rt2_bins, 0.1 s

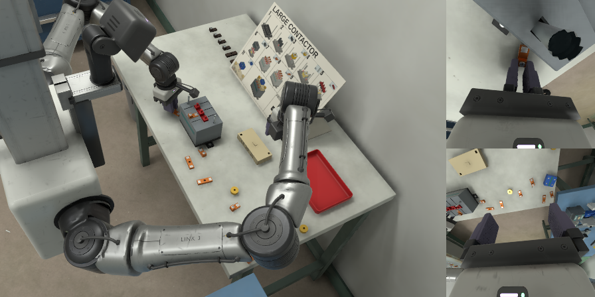R 547 -168 303, 0 0 -100, 0 -100 0, 94. L 423 281 29, 7 -12 -99, -86 -50 0, 13. Base. Camera 40 -660 1188, 33 49 -81, 89 -45 9

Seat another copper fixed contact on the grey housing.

0 128 128 128 128 128 128 0 128 128 144 128 128 129 236 128 128 128
